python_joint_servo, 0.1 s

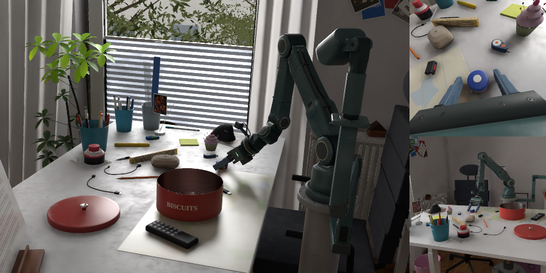R joints 54 42 138 -36 -37 129, 364 -263 19, 74 -21 -64, -27 -96 0, 70. Camera 109 1374 658, 18 -93 -31, -98 -21 5
arm.servo_j([0.941, 0.727, 2.414, -0.632, -0.645, 2.258])
arm.gripper.move(0.070)

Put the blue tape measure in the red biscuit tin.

arm.gripper.move(0.041)
